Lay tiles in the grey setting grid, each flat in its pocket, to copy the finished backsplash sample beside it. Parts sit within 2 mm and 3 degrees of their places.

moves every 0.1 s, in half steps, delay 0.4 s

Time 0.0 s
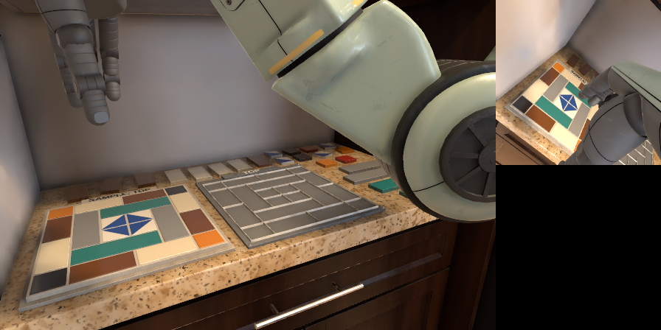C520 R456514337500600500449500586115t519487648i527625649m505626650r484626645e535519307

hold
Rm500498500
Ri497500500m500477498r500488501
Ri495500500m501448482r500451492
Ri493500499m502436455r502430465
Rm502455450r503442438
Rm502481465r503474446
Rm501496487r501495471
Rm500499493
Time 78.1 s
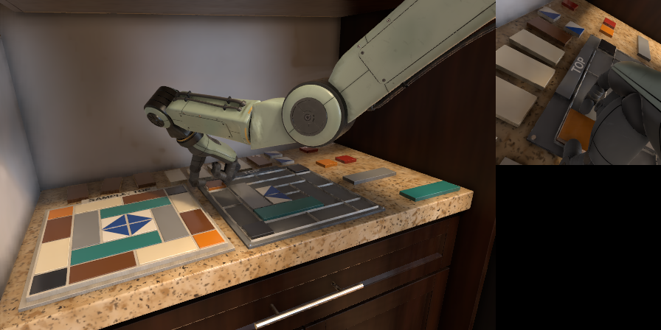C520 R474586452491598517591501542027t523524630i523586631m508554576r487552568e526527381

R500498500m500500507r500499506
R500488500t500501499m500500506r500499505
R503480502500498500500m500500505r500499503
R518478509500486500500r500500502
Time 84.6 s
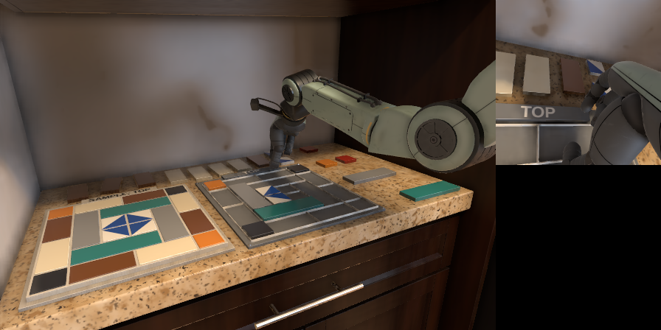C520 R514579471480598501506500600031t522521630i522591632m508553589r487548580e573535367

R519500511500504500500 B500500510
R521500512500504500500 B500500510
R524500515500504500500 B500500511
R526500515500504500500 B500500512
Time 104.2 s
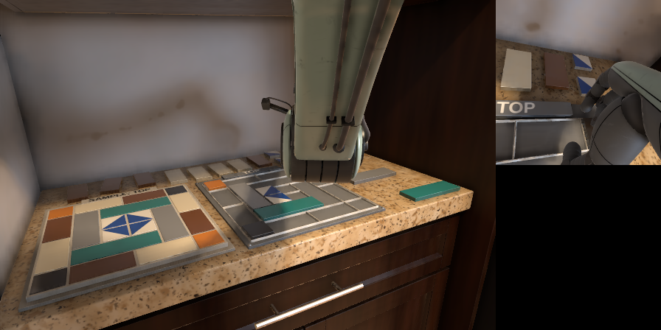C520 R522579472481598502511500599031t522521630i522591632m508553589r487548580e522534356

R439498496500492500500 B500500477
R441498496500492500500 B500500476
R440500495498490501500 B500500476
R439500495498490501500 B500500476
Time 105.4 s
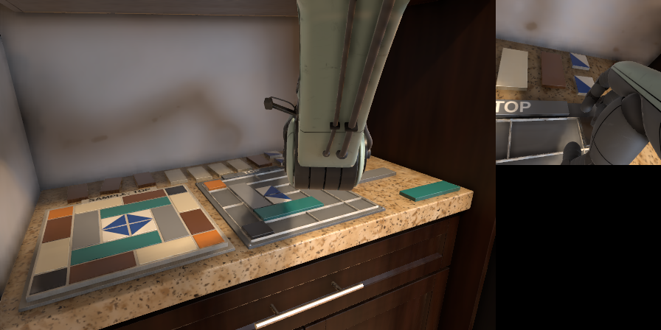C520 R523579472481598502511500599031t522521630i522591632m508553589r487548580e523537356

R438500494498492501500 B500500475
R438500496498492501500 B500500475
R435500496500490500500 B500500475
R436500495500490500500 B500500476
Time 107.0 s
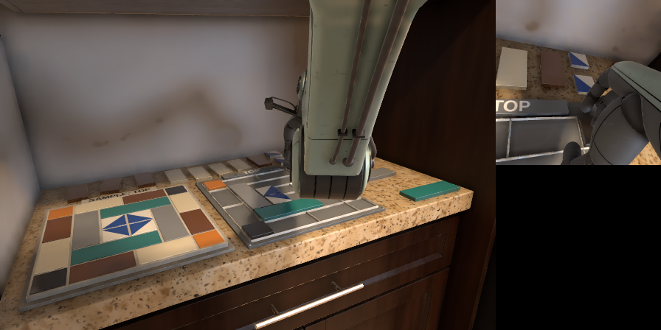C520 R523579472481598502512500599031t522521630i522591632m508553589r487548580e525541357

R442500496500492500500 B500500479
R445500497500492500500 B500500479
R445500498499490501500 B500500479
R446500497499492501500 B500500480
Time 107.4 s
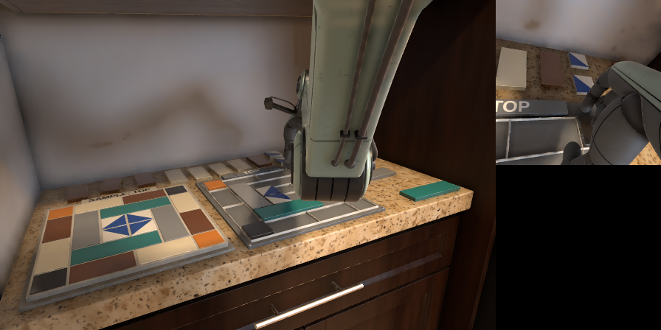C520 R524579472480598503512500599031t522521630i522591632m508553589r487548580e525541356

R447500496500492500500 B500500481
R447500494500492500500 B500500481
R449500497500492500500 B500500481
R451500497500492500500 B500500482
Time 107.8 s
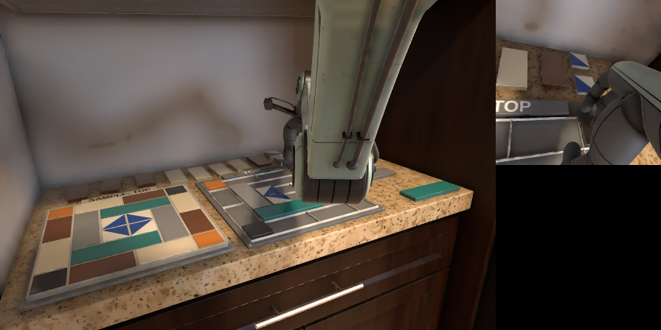C520 R523579472480598502512500599031t522521630i522591632m508553589r487548580e526542357

R451500498499492502500 B500500483
R452500497500492503500 B500500483
R455500497502494501500 B500500483
R458500497500494500500 B500500484
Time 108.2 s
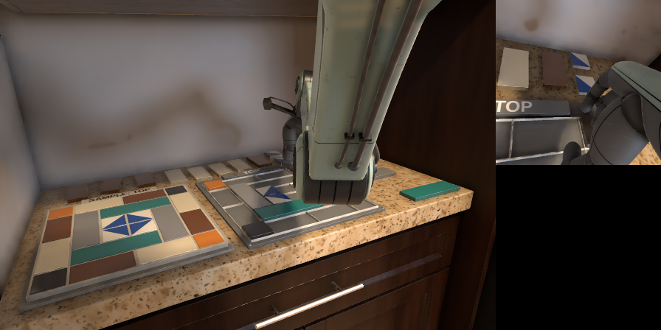C520 R523579472481598502511500599031t522521630i522591632m508553589r487548580e526542357

R458498498500494500500 B500500485
R458498498500494500500 B500500485
R459500497500494500500 B500500486
R461500499500494500500 B500500487
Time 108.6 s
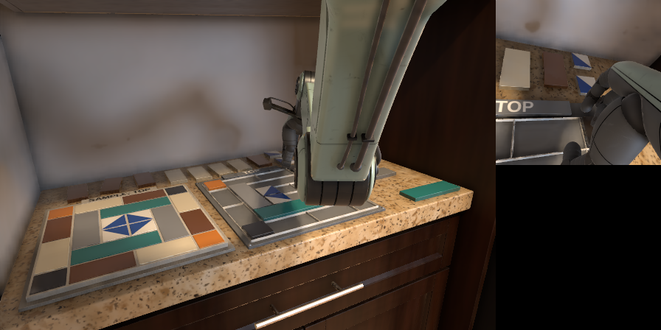C520 R522579472480598502511500599031t522521630i522591632m508553589r487548580e527543357

R463500498500494500500 B500500487
R466500498500494500500 B500500488
R467500497500494500500 B500500488
R469500498500494500500 B500500489
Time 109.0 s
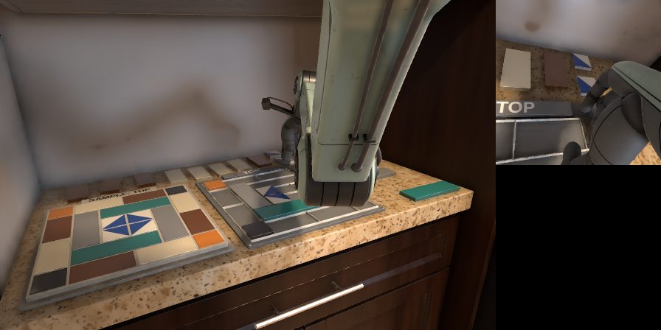C520 R521579472481598502511500599031t522521630i522591632m508553589r487548580e527543357

R470500499 B500500490
R471500498499496502500 B500500491
R472500496499496502500 B500500491
R476498498500496500500 B500500492
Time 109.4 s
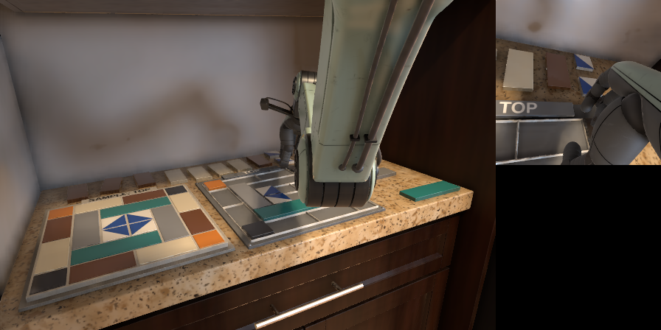C520 R521579472481598502510500599031t522521630i522591632m508553589r487548580e527543357

R478500499500496500500 B500500492
R478500500500496500500 B500500493
R480500499 B500500494
R483500498500498500500 B500500495
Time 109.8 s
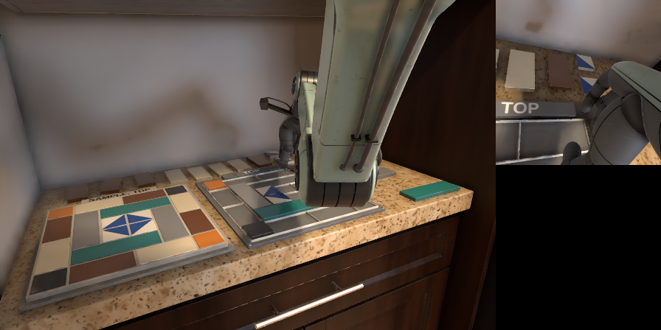C520 R520579472480598502510500599031t522521630i522591632m508553589r487548580e527543357

R483500498500496500500 B500500496
R485500499 B500500496
R489500499 B500500497
R492500498 B500500498
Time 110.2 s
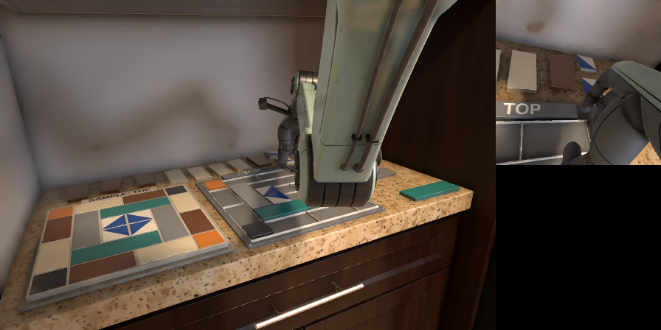C520 R519579472481598502510500600031t522521630i522591632m508553589r487548580e527543357

R492500498502498501500 B500500498
R494498499
R479498497500496500500 B501500500
R477500493 B503500501
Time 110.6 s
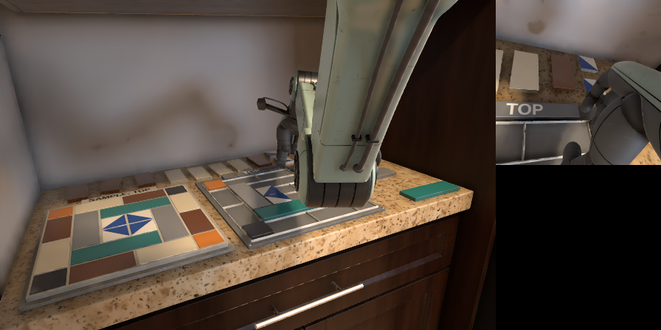C520 R518579472481598501509500600031t522521630i522591632m508553589r487548580e527544357

R490502488 B505500501
R503502484 B508500500
R510500480 B511500500
R510500478 B513500500
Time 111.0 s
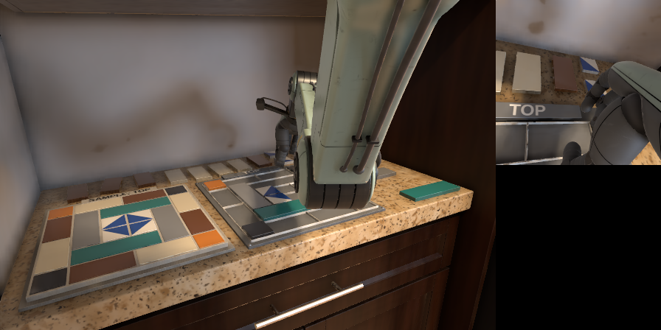C520 R515579471480598502507500600031t522521630i522591632m508553589r487548580e526544356

R510502476 B514500500
R510500474 B514500500
R510500474 B514500501
R511500477 B513500501
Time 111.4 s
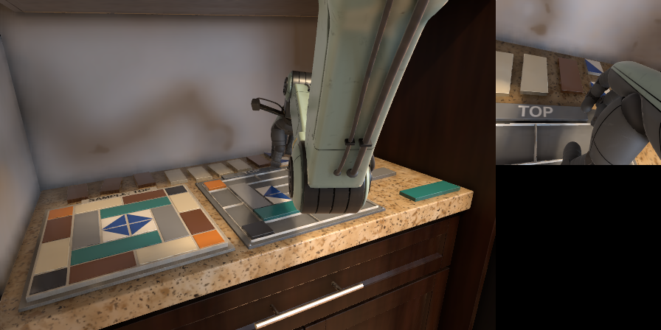C520 R515579471480598502507500600031t522521630i522591632m508553589r487548580e524546357

R511500478 B512500500
R507500481 B510500500
R504500487 B507500500
R504500491 B504500500
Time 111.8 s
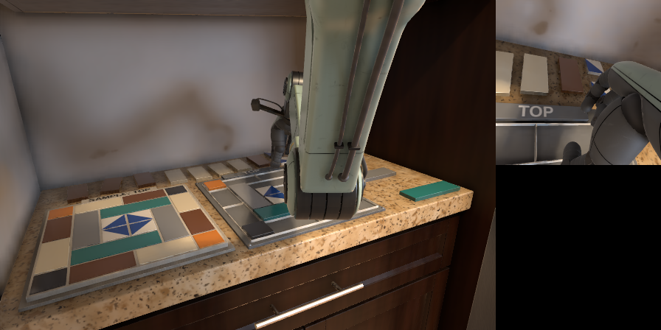C520 R514579471480598502507500600031t522521630i522591632m508553589r487548580e523549358

hold
hold
hold
hold
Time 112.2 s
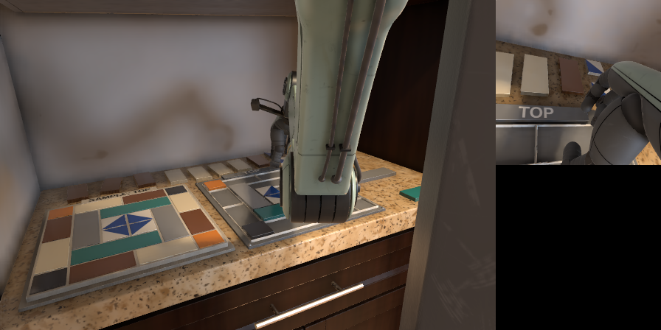C520 R514579471480598502507500600031t522521630i522591632m508553589r487548580e522550358

R488500501500506500500
R476502504500512500500
R460502505500520500500
R446502507500530500500
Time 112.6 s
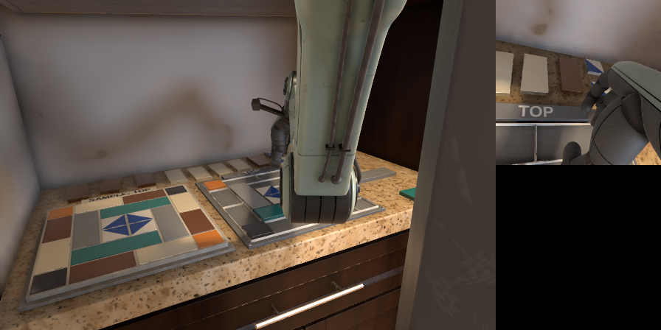C520 R515579471480598502507500600031t522521630i522591632m508553589r487548580e522550358

R431504509500538500500
R420504510501542498500
R414502512501544498500
R413500513500546500500
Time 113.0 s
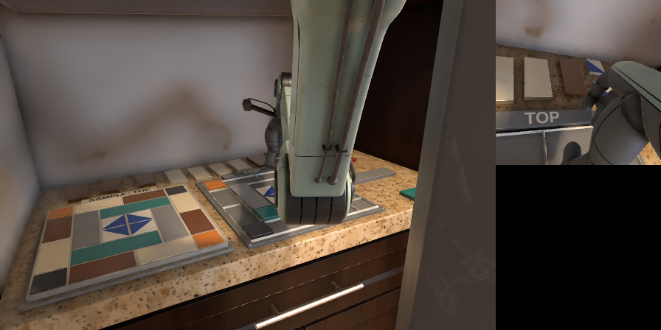C520 R508579472480598504520500598031t522521630i522591632m508553589r487548580e517551357

R413500513500548500500
R414500512500546500500
R414500512500546500500
R417502511500544500500
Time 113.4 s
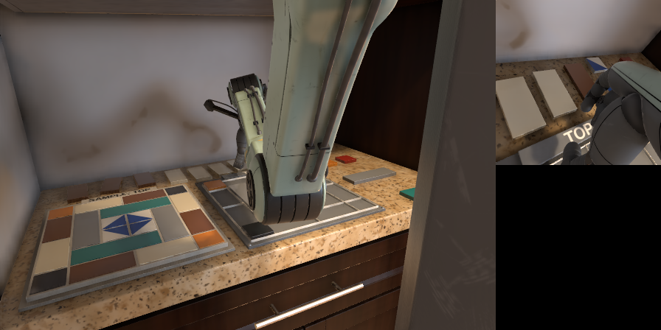C520 R490580475483598510550500586031t522521630i522591632m508553589r487548580e506548361

R429504510500538500500
R443506508500532500500
R462508506500522500500
R477508502498512499500
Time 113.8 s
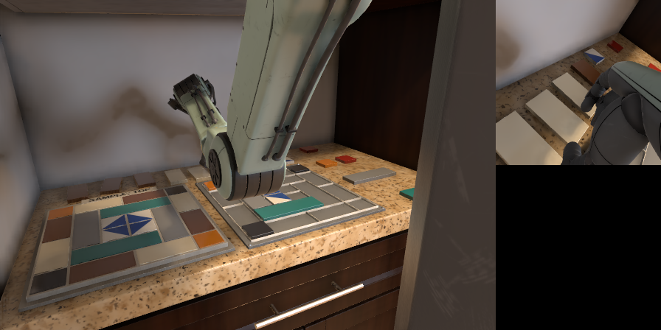C520 R471580478487598516578500563031t522521630i522591632m508553589r487548580e491539371

R489506499
R497500501
R502500501499500502500
R500500500
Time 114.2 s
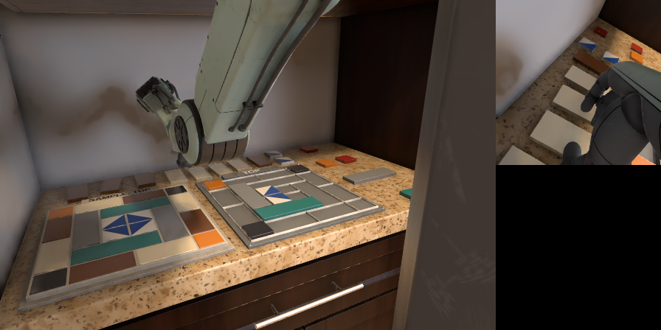C520 R460582479492598518590499544031t522521630i522591632m508553589r487548580e482530377

R500502500
R499514502
R499524502
R499524502502500501500
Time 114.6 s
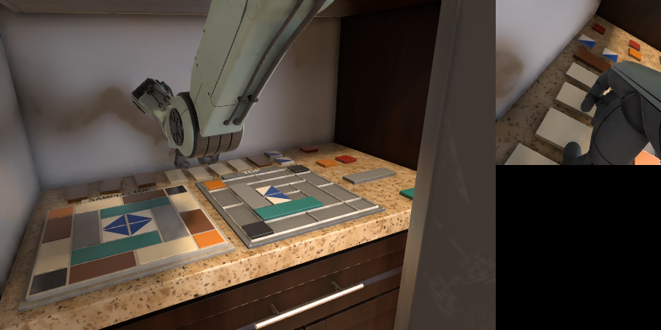C520 R459582479491598518590500543031t522521630i522591632m508553589r487548580e482530378

R500518500t500502498i500498498
R501512498t500505498i500495498
hold
R500502500t501503500i501495500
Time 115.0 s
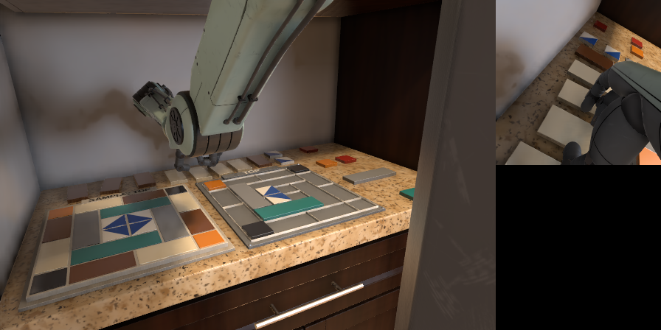C520 R459586480491598517590500543031t522521630i522591632m508553589r487548580e482529378

Rt500497501i501495500
Rt500501500i500497499m500500499r500500499
Rt500506499i501494498m500500496r500500496
Rt501511498i501493497
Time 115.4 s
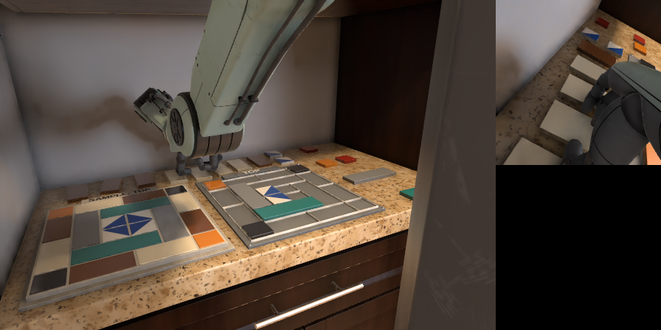C520 R459588480491598518590500543025t522525629i522587630m508553589r487548580e482530378

Ri501492497m500500496r500500496
R500500500t501512496i502489496m500500496r500500497
R500490500m500500496r500500497
R501478498m500500496r500500497
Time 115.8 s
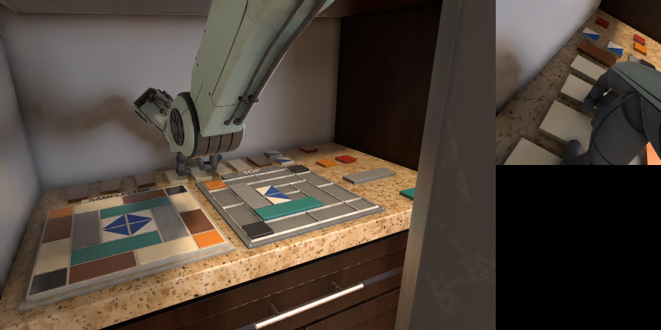C520 R459588480491598518590500543025t522524630i523585630m508553587r487548577e482530378

R506468487m500500496r500501497
R514464471501500498500
R524472451504500497500m500500497r500501497
R532486433
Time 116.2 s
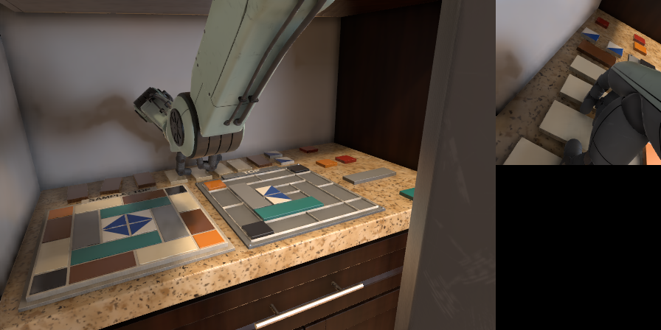C520 R459587480491598518590500544025t522525630i523585630m508553582r487548573e482530377

R539494421504502497500m500501498r500501498
R541498416504502495500
R543502412504500495500r499502499
R544502410503500495500
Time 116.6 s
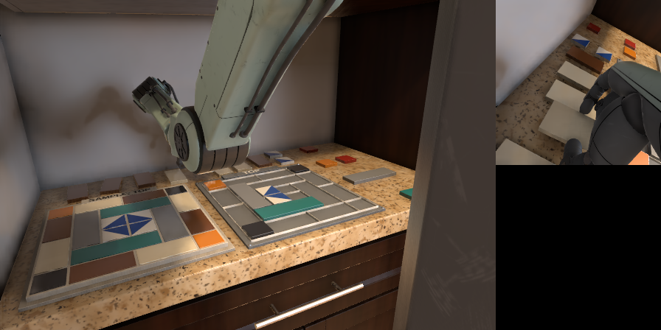C520 R463580471492598520590499544025t522525630i523585631m508553577r487550569e487539368

R544500410502502496500
R544500410504502497500
R544502410504500495500
R542502409504500495500
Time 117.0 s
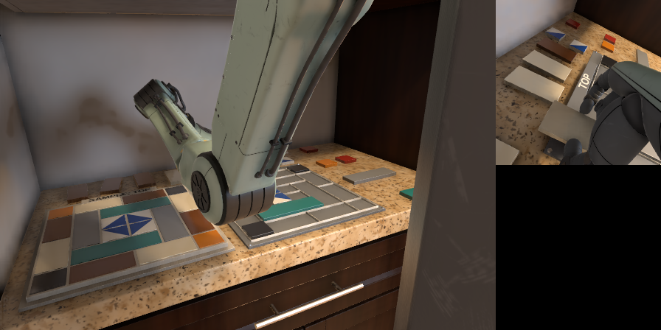C520 R472580453494597524590495543026t522525630i523585631m508554576r486551568e496551350

R542502414504502497500
R539502419502502496500
R534504430502500496500
R527506444502500496500
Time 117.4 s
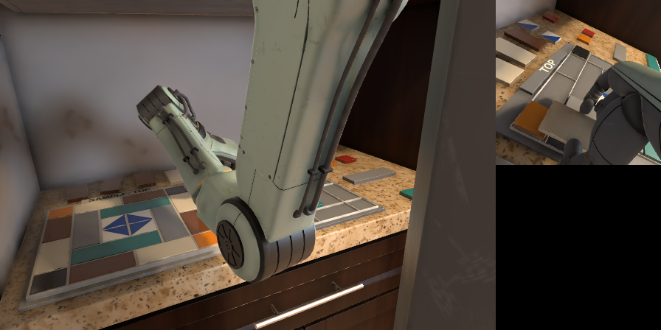C520 R482580433496596527590491543026t522525630i523585631m508554576r486552567e506558331

R519504460
R513504473
R506504487
R502502496
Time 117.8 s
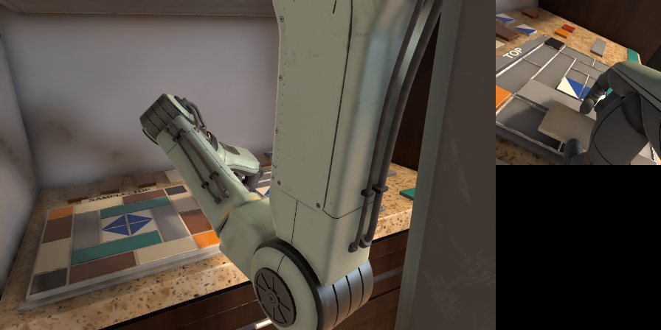C520 R490580416498595530590489542026t522525630i523585631m508554576r486552568e516560317

hold
hold
R500506500499502497500
R500512500497502496500
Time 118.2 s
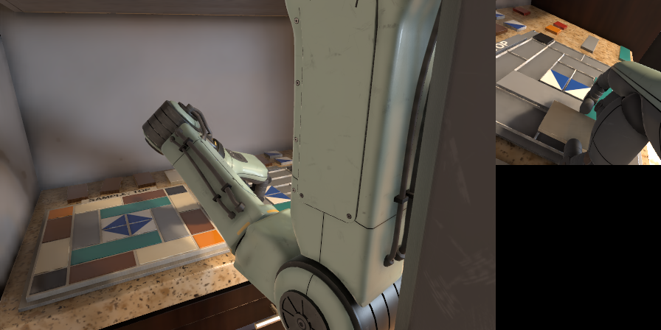C520 R493581411499595530590488542026t522525630i523585631m508554576r486552568e519560314

R500514500
R500514500
R500512500
R500508500
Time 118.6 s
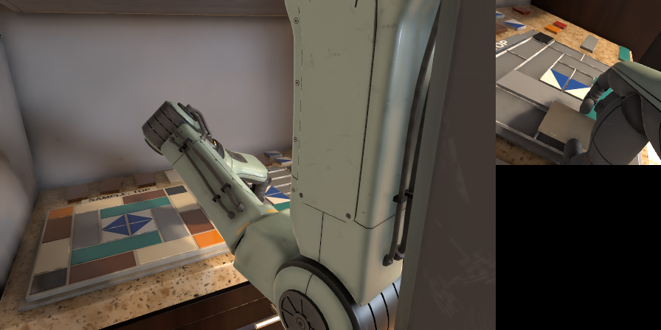C520 R493582411500596529590487541026t522525630i523585631m508554576r486552568e518560315

R501504498
hold
R500500496
R498500495499500502500t501509497i501491498
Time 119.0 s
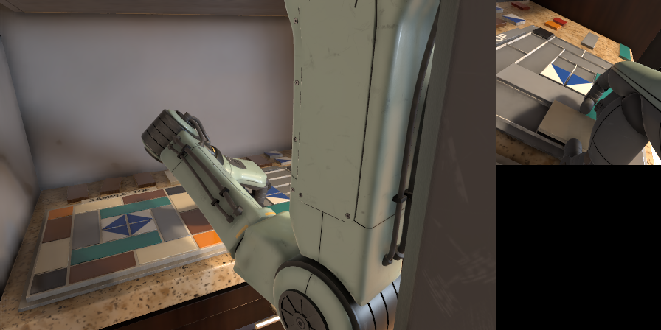C520 R493585411501596528590487541026t522525630i523585631m508554576r486552568e519560314

R500502496496500509500t500503499i500497499
R503502499492500516500t500499500i500500499
R504500502i500501499
R502498501498500504500t499498500i500501500
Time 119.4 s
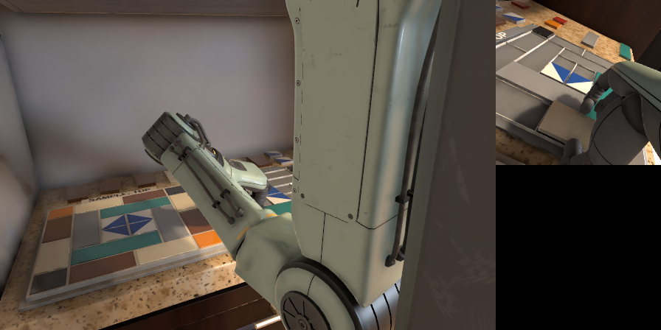C520 R493585410501596528590487541026t522525630i523586631m508554576r486552568e519560314

Ri500502500
Rt499496502i499505501m500499505r500498504
Rt499498501i499504501m500500507r501497507
Rm500500507r501497508
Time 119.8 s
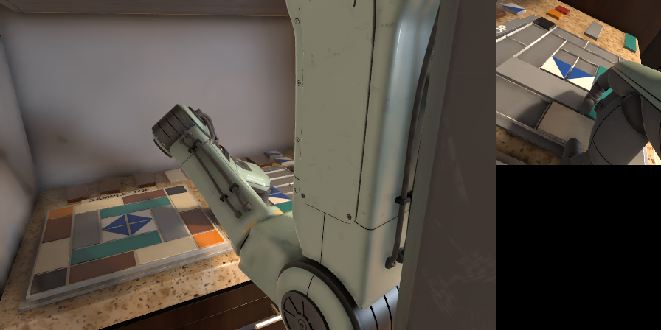C520 R493586410493597525591496542027t523524630i523586630m508554576r486552568e519560313

R500498500m500500507r500499507
R500490500m500499506r500500504
R497480505
R485476522r500500502
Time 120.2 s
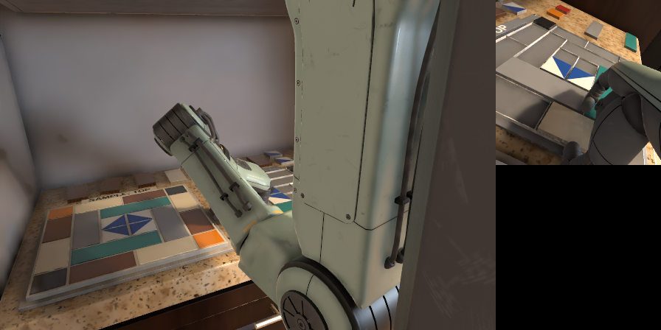C520 R493586410493597525591496542032t521521631i522590631m508553582r486549573e519560314

R470480539m500500501
R454486558m500500501
R445492571497500501500
R440496578
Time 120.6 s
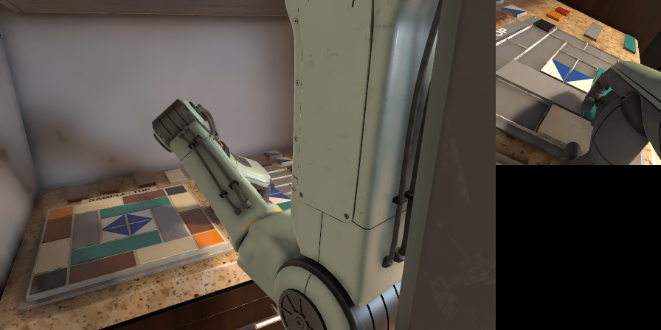C520 R492583411493597525591496542031t521521630i522591632m508553588r487549578e517560317

R439498579497500501500
R439498579497500501500
R439498579
R439498579499500502500
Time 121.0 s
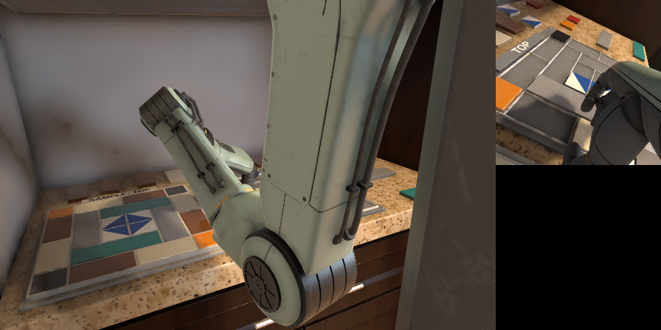C520 R482580425493597523591497542031t521521630i522591632m508552589r486549580e505557332

R438498581499500502500
R438500581499500502500
R439500579499500502500
R444500573499500502500
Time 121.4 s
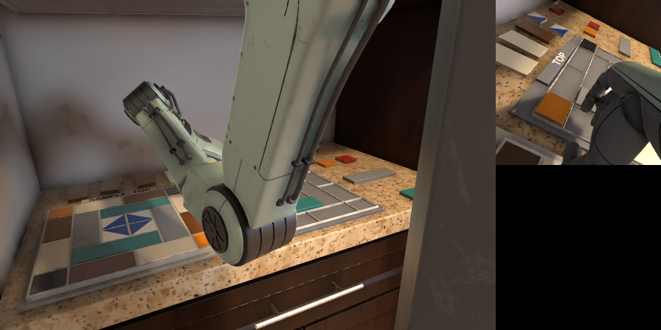C520 R468580442493597521591498541031t521521630i522591632m508552589r486549580e493550350

R449500564499500502500
R454502558499500502500
R462506550
R473510538
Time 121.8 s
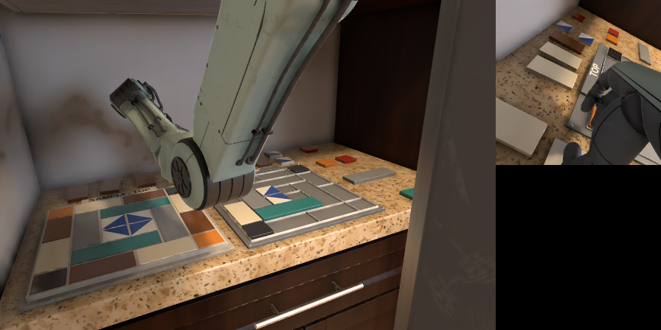C520 R454580460493598519591499541031t521521630i522591632m508552589r486549580e481538366

R481510524
R490506511
hold
hold
